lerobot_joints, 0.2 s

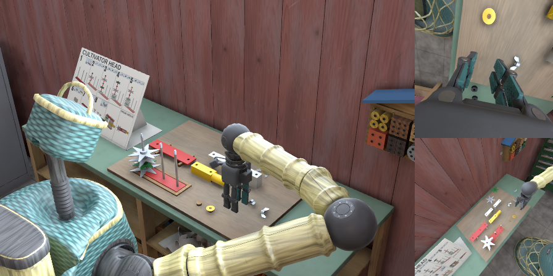R joints 130 54 66 130 -66 -83 -16, 532 -187 92, 0 0 -100, 100 -8 0, 38. Torso joints 472. Camera -588 -949 1194, 67 52 -54, 60 -80 -3
{"j1.pos": 130.4, "j2.pos": 54.1, "j3.pos": 66.0, "j4.pos": 129.8, "j5.pos": -66.1, "j6.pos": -83.4, "j7.pos": -16.1, "grip.pos": 34, "t1.pos": 471.7}

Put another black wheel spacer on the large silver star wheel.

{"j1.pos": 131.0, "j2.pos": 61.2, "j3.pos": 63.9, "j4.pos": 131.0, "j5.pos": -68.8, "j6.pos": -86.5, "j7.pos": -20.9, "grip.pos": 34, "t1.pos": 471.3}
